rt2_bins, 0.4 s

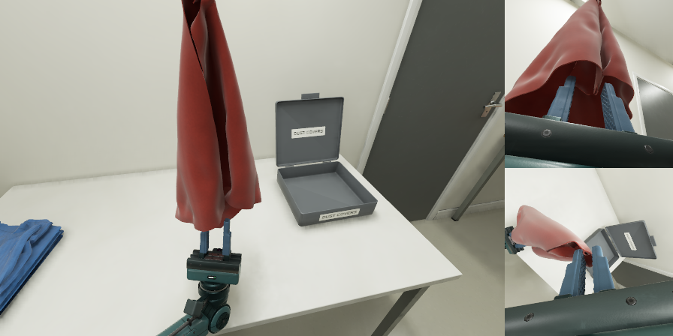R 498 -23 1495, 55 -6 -83, 79 -28 55, 11. L 450 -7 1081, 43 -14 89, -30 -95 -1, 34. Base. Head -11 34. Camera 116 -18 1449, 81 -16 -57, -20 -98 0

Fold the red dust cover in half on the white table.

0 128 128 128 128 128 128 241 135 127 143 128 123 127 177 128 128 128 128 128
